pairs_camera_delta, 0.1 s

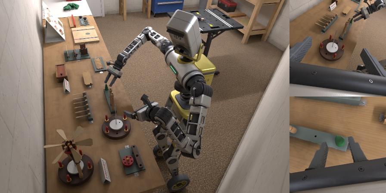R -268 -97 1615, -50 86 12, -72 -49 50, 46. L -44 56 1078, -59 -12 80, 77 -40 50, 110. Base. Camera 1101, 5 -74 -67

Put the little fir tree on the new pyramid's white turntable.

R: position x=-17 y=+25 z=+5 rotation rx=+0.1 ry=+0.0 rz=+0.2 | L: position x=+0 y=+0 z=+0 | base forward=+0 left=+0 turn_left=+0.0
